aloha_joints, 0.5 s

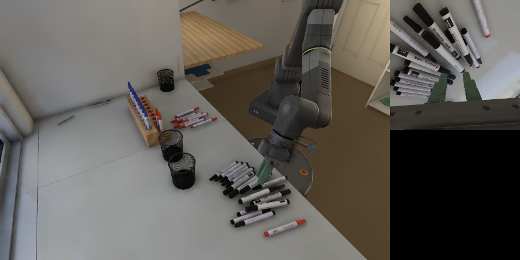R joints -34 42 82 -29 38 -68, 642 240 917, 46 -6 -89, 76 54 36, 28. Torso joints 397. Base. Camera 1084 435 1503, -51 -56 -65, -71 70 -4
[-0.590, 0.728, 1.434, -0.511, 0.669, -1.189, 0.26, 0.397, 0.000, 0.000, 0.000]

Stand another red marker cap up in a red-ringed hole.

[-0.756, 0.897, 1.176, -0.576, 0.908, -1.501, 0.26, 0.397, 0.000, 0.000, 0.000]
